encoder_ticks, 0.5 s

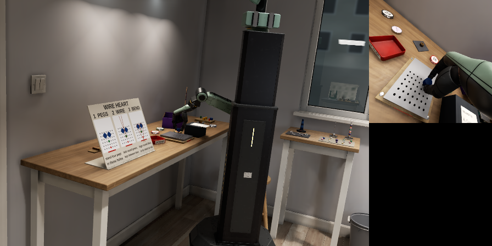R joints -104 -8 118 -24 -81 39, 47 423 68, 0 0 -100, 47 88 0, 9, tips 20 36 149, 21 75 150, 8 54 75, -13 51 67. Torso joints 764. Base. Camera -2255 495 581, 98 -4 -20, -3 -100 9
870,1957,3385,1778,1125,2491,9,20,36,149,21,75,150,8,54,75,-13,51,67,764,0,0,2048

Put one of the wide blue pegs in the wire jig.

873,1952,3373,1779,1147,2499,0,22,51,145,23,61,145,8,53,76,-13,51,67,764,0,0,2048
